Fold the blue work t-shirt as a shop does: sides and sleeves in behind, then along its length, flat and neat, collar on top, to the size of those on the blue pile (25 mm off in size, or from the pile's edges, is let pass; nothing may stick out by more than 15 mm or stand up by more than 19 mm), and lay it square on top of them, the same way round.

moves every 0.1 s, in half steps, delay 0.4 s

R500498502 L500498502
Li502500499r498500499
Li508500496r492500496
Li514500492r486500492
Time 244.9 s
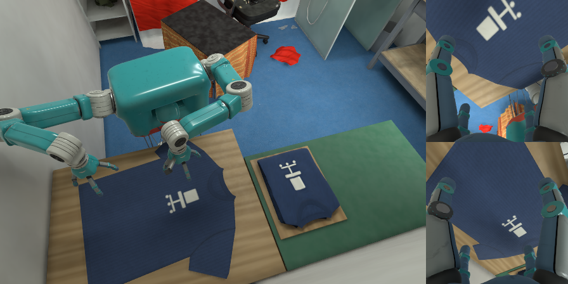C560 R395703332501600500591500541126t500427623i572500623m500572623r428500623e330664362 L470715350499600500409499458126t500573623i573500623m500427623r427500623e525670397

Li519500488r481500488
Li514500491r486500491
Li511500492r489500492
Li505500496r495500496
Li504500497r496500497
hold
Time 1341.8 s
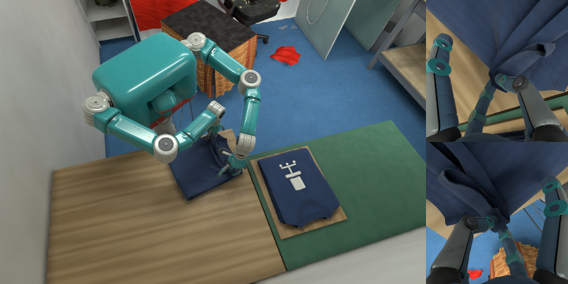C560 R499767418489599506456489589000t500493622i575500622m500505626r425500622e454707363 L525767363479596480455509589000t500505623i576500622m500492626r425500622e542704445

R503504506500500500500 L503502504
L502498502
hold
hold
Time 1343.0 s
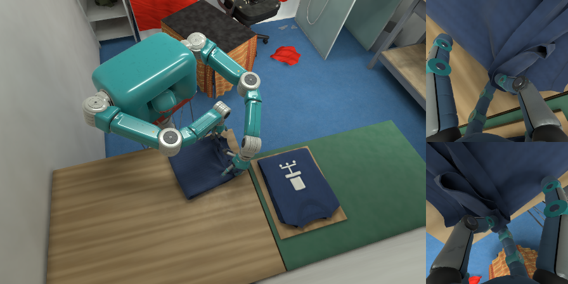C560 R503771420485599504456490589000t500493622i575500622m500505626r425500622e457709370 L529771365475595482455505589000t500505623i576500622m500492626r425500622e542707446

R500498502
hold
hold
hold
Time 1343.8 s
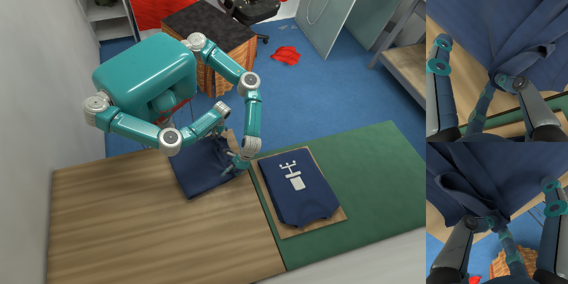C560 R503771420485599504456490589000t500493622i575500622m500505626r425500622e457709371 L529771365475595482455505589000t500505623i576500622m500492626r425500622e542707446

hold
hold
hold
hold
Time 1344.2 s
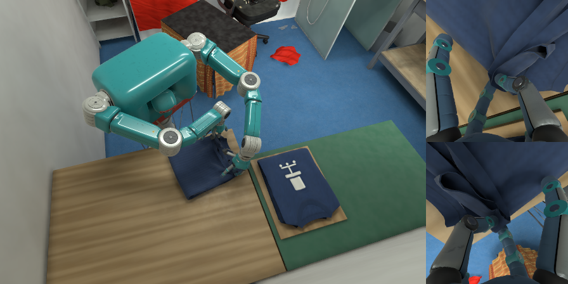C560 R503771420485599504456490589000t500493622i575500622m500505626r425500622e457709371 L529771365475595482455505589000t500505623i576500622m500492626r425500622e542707446

hold
hold
hold
hold
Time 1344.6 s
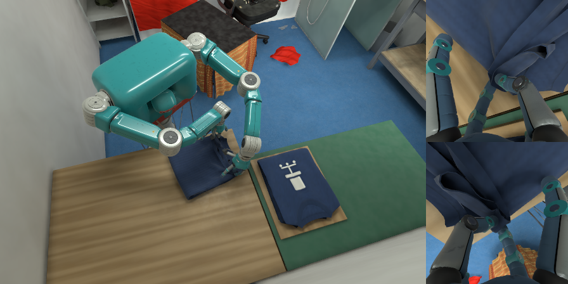C560 R503771420485599504456490589000t500493622i575500622m500505626r425500622e457709371 L529771365475595482455505589000t500505623i576500622m500492626r425500622e542707446

hold
hold
hold
hold
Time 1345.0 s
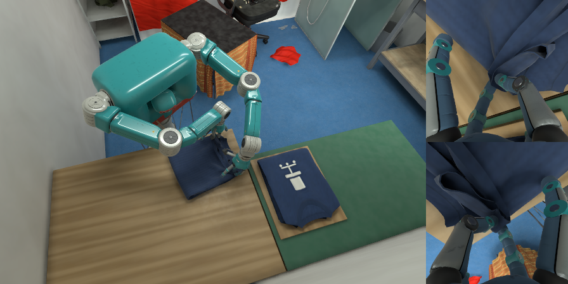C560 R503771420485599504456490589000t500493622i575500622m500505626r425500622e457709371 L529771365475595482455505589000t500505623i576500622m500492626r425500622e542707446

hold
hold
hold
hold
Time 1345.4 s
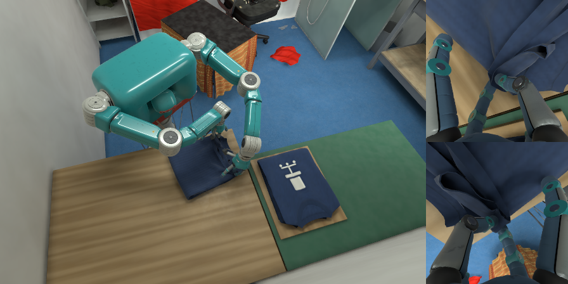C560 R503771420485599504456490589000t500493622i575500622m500505626r425500622e457709371 L529771365475595482455505589000t500505623i576500622m500492626r425500622e542707446

hold
hold
hold
hold
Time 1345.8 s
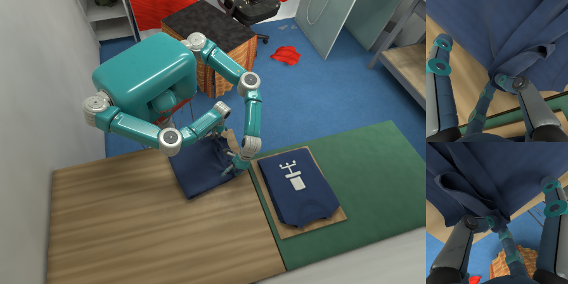C560 R503771420485599504456490589000t500493622i575500622m500505626r425500622e457709371 L529771365475595482455505589000t500505623i576500622m500492626r425500622e542707446

hold
hold
hold
hold
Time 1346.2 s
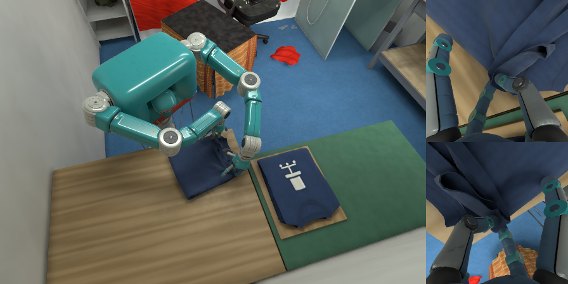C560 R503771420485599504456490589000t500493622i575500622m500505626r425500622e457709371 L529771365475595482455505589000t500505623i576500622m500492626r425500622e542707446

hold
hold
hold
hold
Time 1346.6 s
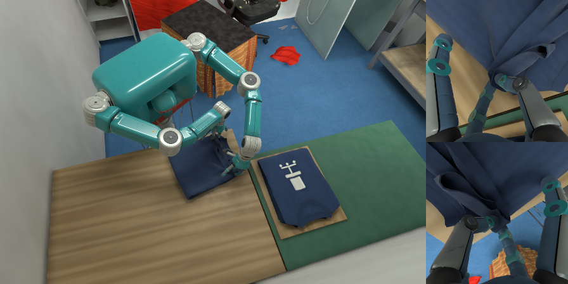C560 R503771420485599504456490589000t500493622i575500622m500505626r425500622e457709371 L529771365475595482455505589000t500505623i576500622m500492626r425500622e542707446

hold
hold
hold
hold
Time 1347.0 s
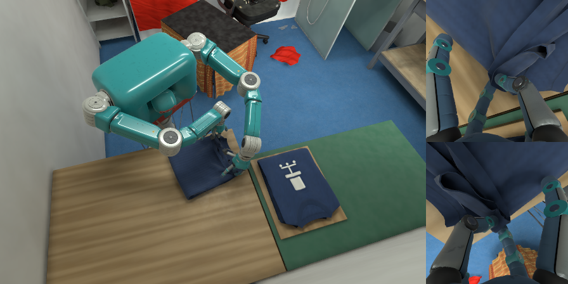C560 R503771420485599504456490589000t500493622i575500622m500505626r425500622e457709371 L529771365475595482455505589000t500505623i576500622m500492626r425500622e542707446

hold
hold
hold
hold
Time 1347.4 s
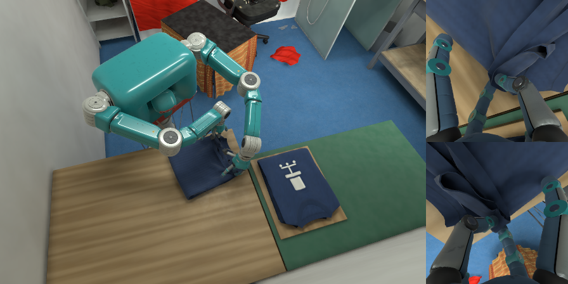C560 R503771420485599504456490589000t500493622i575500622m500505626r425500622e457709371 L529771365475595482455505589000t500505623i576500622m500492626r425500622e542707446

hold
hold
hold
hold
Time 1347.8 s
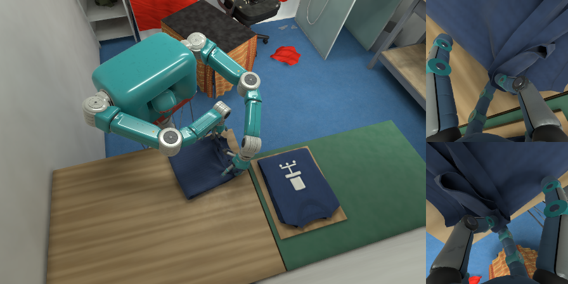C560 R503771420485599504456490589000t500493622i575500622m500505626r425500622e457709371 L529771365475595482455505589000t500505623i576500622m500492626r425500622e542707446

hold
hold
hold
hold
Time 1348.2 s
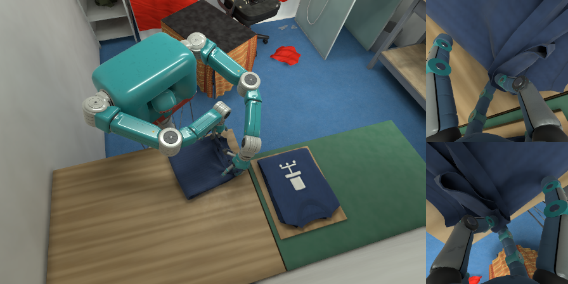C560 R503771420485599504456490589000t500493622i575500622m500505626r425500622e457709371 L529771365475595482455505589000t500505623i576500622m500492626r425500622e542707446

hold
hold
hold
hold
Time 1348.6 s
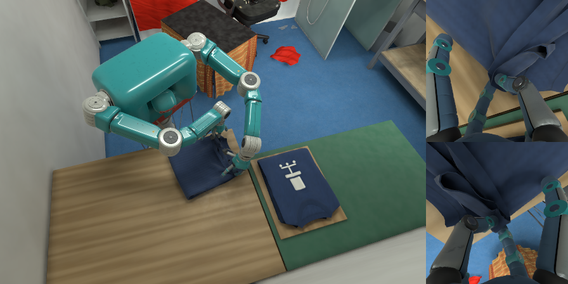C560 R503771420485599504456490589000t500493622i575500622m500505626r425500622e457709371 L529771365475595482455505589000t500505623i576500622m500492626r425500622e542707446

hold
hold
hold
hold
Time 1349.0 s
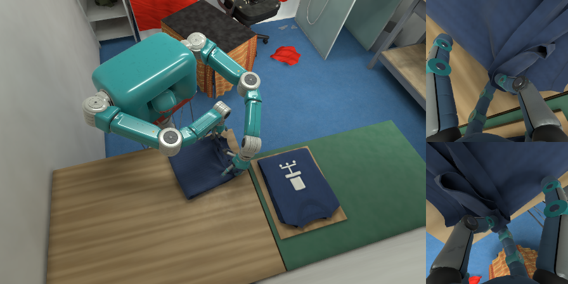C560 R503771420485599504456490589000t500493622i575500622m500505626r425500622e457709371 L529771365475595482455505589000t500505623i576500622m500492626r425500622e542707446

hold
hold
hold
hold
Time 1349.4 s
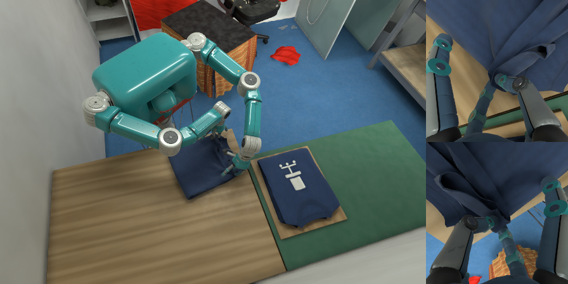C560 R503771420485599504456490589000t500493622i575500622m500505626r425500622e457709371 L529771365475595482455505589000t500505623i576500622m500492626r425500622e542707446

hold
hold
hold
hold
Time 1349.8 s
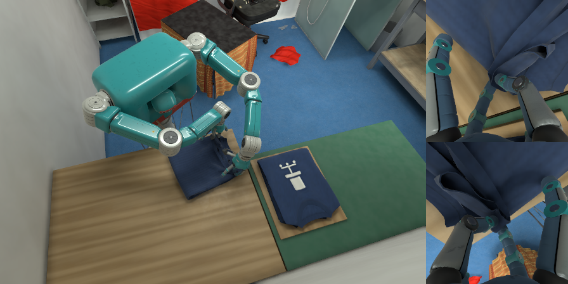C560 R503771420485599504456490589000t500493622i575500622m500505626r425500622e457709371 L529771365475595482455505589000t500505623i576500622m500492626r425500622e542707446

hold
hold
R498498498 L498498498500502502500
R499500494500502502500 L497500496
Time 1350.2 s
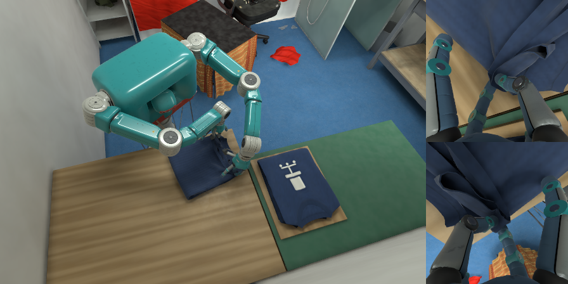C560 R503771420485599504456490589000t500493622i575500622m500505626r425500622e457709371 L529771365475595482455505589000t500505623i576500622m500492626r425500622e542707446

R499500492 L499500494
R499500492 L499500492
R499500492 L499500492498500498500
R499500494 L499500494
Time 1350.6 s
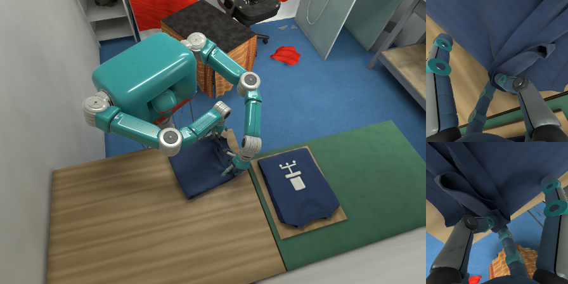C560 R503772420485599504456490589000t500493622i575500622m500505626r425500622e456709370 L528771364474595482455504589000t500505623i576500622m500492626r425500622e541707445

L500498498
R498498500
L498496500
hold
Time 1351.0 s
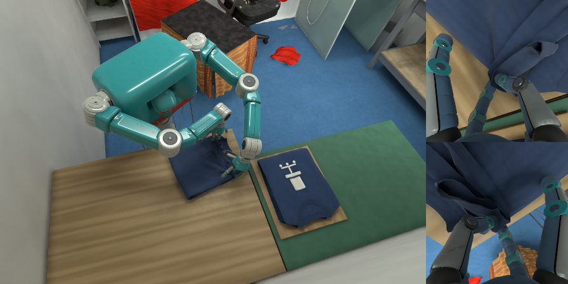C560 R503772418484599504457489590000t500493622i575500622m500505626r425500622e456709369 L528772363474595482455505589000t500505623i576500622m500492626r425500622e540707444

hold
hold
Rt500528476m500455449 Lm500544450
Rt500519485i506500498m500466467r495500497 Lt500479482i505500497m500535466r495500497
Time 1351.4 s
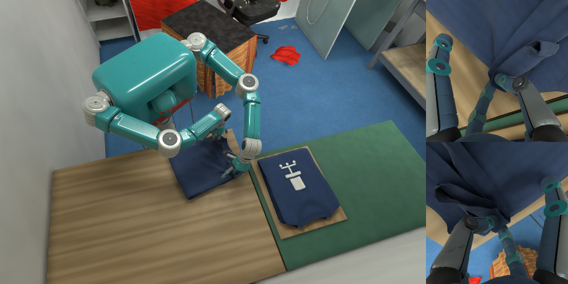C560 R503772418484599504457489590000t500493622i575500622m500505626r425500622e456709369 L528772363474595482455505589000t500505623i576500622m500492626r425500622e539707443

Rt500498497i512500494m500490488r487500493 Lt500502495i513500493m500509488r488500494
Rt500482502i517500490m500518497r484500491 Lt500519500i516500491m500485497r481500488
Rt500479503i514500490m500522498r487500491 Lt500522501i513500491m500480498r486500491
Rt500479503i510500492m500526499r491500493 Lt500522502i509500493m500476501r492500494
Rt500492501i506500495m500513501r493500494 Lt500509501i506500495m500488502r495500496
Rt500499500m500504501 Lt500501500m500496501
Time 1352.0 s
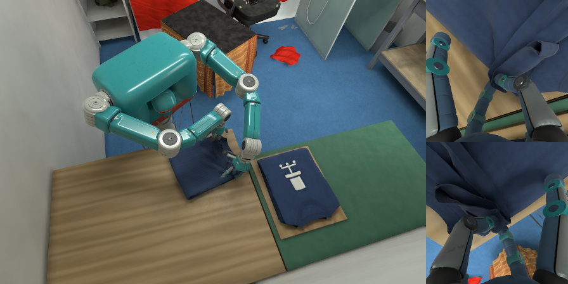C560 R503772418484599504457489590000t500493620i581500620m500506625r420500620e456709369 L528772363474595482455505589001t500506622i580500620m500492624r420500620e539707443

Rm500499501r498500498 Li502500498m500501501
Rt500502500 Lt500498500
hold
hold
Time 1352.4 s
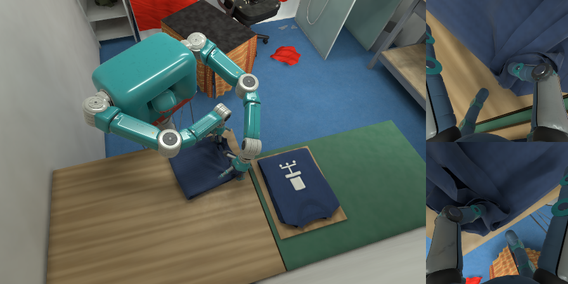C560 R503772418484599504457489590043t500471623i595500610m500528622r406500610e456709369 L528772362474595482455505589043t500529623i594500610m500472622r406500610e539707443

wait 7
R498494500 L498494500
R498488500 L498488500
R500480500500500498500 L498480500
R500474502 L500474502502500498500
R498472502500502498500 L500472502
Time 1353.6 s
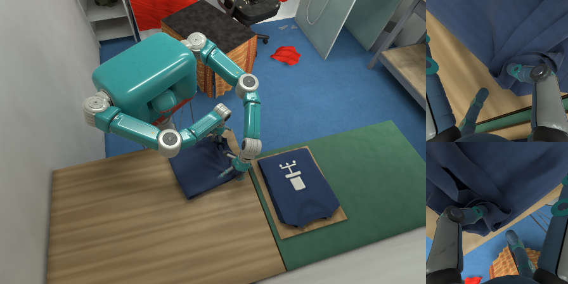C560 R503772418484599504457489590040t500474623i597500608m500527623r404500608e456709369 L528772362474595482455505589040t500527623i596500608m500473623r404500609e539707443

R496472501502500498500 L498472500502500498500
R498472500502500498500 L498472500
R498474500500500498500 L498474500502500498500
R498480502500500498500 L498480502
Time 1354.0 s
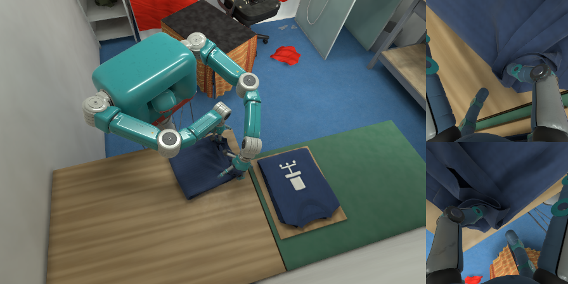C560 R503769418485599504457490590040t500474623i597500608m500527623r404500608e456707368 L528769362475595482455505589040t500527623i596500608m500473623r404500609e540705443

R500486500 L498486502500500498500
R500492500 L500490500
hold
hold
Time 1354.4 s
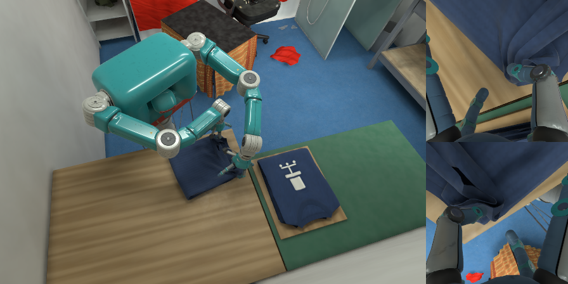C560 R502763418487599505457490590040t500474623i597500608m500527623r404500608e456705366 L528763362476596483455505589040t500527623i596500608m500473623r404500609e540702443

hold
R496496499500498498500 Lt500508500m500492500
R493492497 Lt500517500m500483500
R491488491500494498500 Lt500518500m500482500
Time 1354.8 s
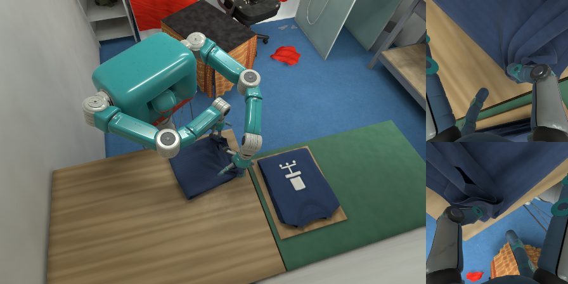C560 R503762418487599505457490590040t500474623i597500608m500527623r404500608e456704366 L529762362477596483456505589040t500527623i596500608m500473623r404500609e541701443

R486482488500490498500
R481478483499488496500
R477474479499484494500
R472468472499480494500
R469464466499478494500 Lm500499500
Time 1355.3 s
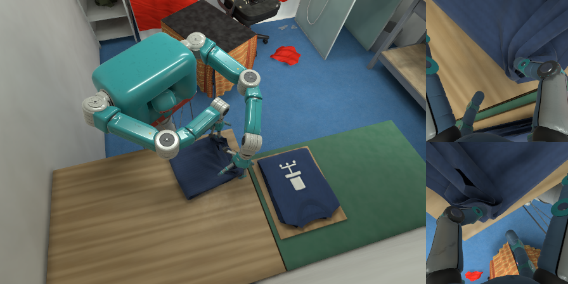C560 R501761416488599505454491588040t500474623i597500608m500527623r404500608e455703364 L529762362477596483456505589066t500541623i596500608m500461624r404500609e541701443

R464462463499474492500
R461460457499472492500
R461462453499468492500 L496498503
R460464451499466494500 L494498503
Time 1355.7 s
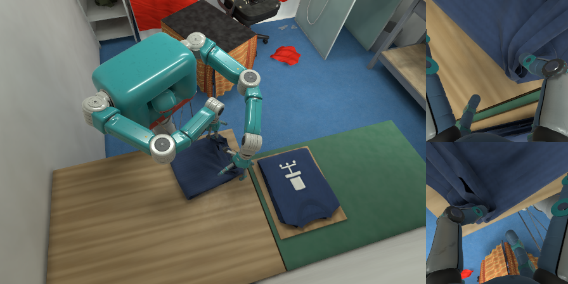C560 R496754410493600503442494581040t500474623i597500608m500527623r404500608e450699354 L529762362477596483456505589078t500546623i596500608m500455623r404500609e541701443

R462466447499466496500 L491496505502500498500
R463466445500466500500 L487496508503500495500
R465468445500466502500 L483496509503500495500
R467470444500466502500 L479498511503498495500
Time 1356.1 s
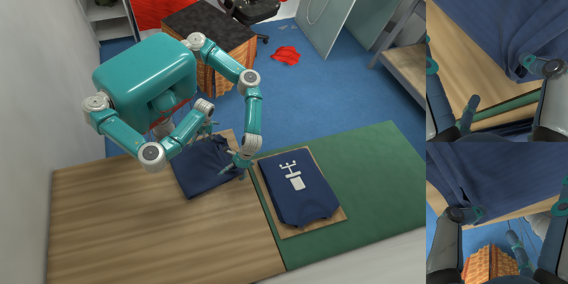C560 R489747402499600501427499568040t500474623i597500608m500527623r404500608e444695345 L528762362477596483456505589078t500546623i596500608m500454623r404500609e541701443

R467470444500466500500 L476498514503498493500
R469472442500466500500 L472496514505500493500
R469474442500464502500 L470496517505500493500
R471476442500464502500 L468498517505500493500
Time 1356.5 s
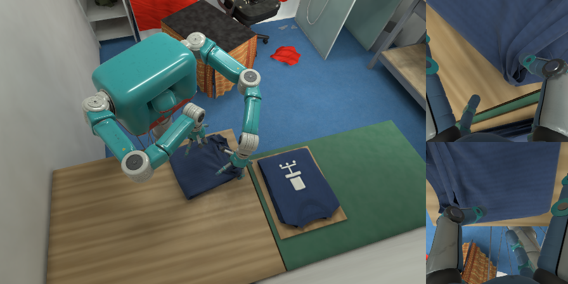C560 R481741389501600500412500547040t500474623i597500608m500527623r404500608e434691334 L526762364479597485456504590078t500546623i596500608m500454623r404500609e541700443

R471478444500466500500 L470498519505500493500
R472480446500466500500 L468498519505500495500
R472482448500464500500 L470500519503500495500
R472484450500464500500 L471502521503500495500
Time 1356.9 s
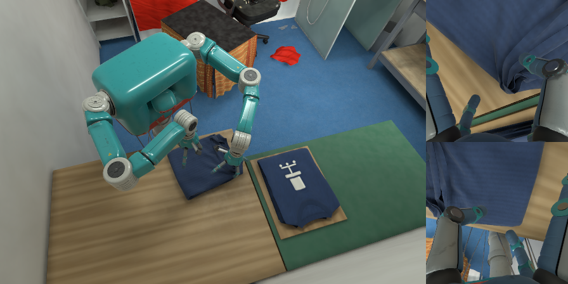C560 R475735376501600501402500522040t500474623i597500608m500527623r404500608e422688327 L520762366484598488455504589078t500546623i596500608m500454623r404500609e541698443

R473486452498464502500 L471504521505500495500
R473486452498466502500 L471504521505502495500
R473488452500466500500 L473506520503502495500
R473488454502464500500 L473506520503500495500
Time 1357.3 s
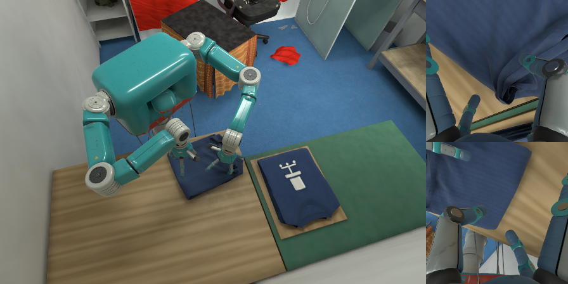C560 R469731363501600501400501495040t500474623i597500608m500527623r404500608e410686321 L514762370489599491455503589078t500546623i596500608m500454623r404500609e541697443

R473486456500464500500 L471506521503500495500
R475488455500466500500 L473508520503500495500
R477490457500466500500 L474510518503500495500
R478492461500468500500 L474510518505500495500
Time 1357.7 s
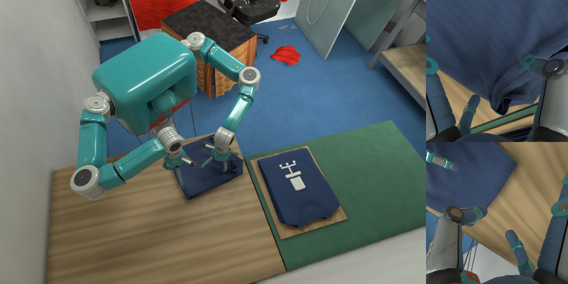C560 R463729352500600500405500469040t500474623i597500608m500527623r404500608e399686319 L508764374493600495456502590078t500546623i596500608m500454623r404500609e541696442

R479492465500472500500 L476510518
R481494470500474500500 L478512515502500498500
R486496476500478500500 L482512515502500498500
R487496480500482500500 L484512513502500498500
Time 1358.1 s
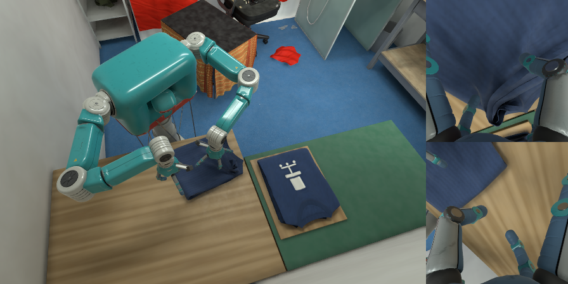C560 R457726341501600500418501443040t500474623i597500608m500527623r404500608e388685317 L502766379497600498456501590078t500546623i596500608m500454623r404500609e539697441

R489496483498486500500 L487510510
R492496487498488500500 L489508508500500498500
R495496493500492500500 L493504505
R495498497500496500500 L494500503
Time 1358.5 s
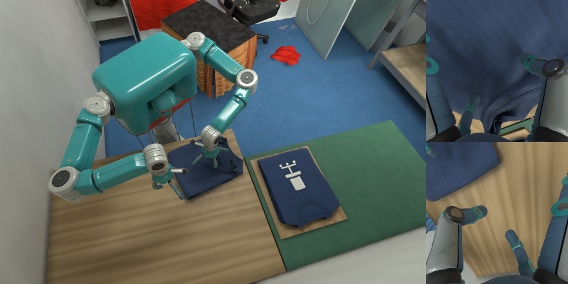C560 R454726335501600501429501430040t500474623i597500608m500527623r404500608e384685317 L498769382498600499456500590078t500546623i596500608m500454623r404500609e538698440

hold
hold
hold
L500498500
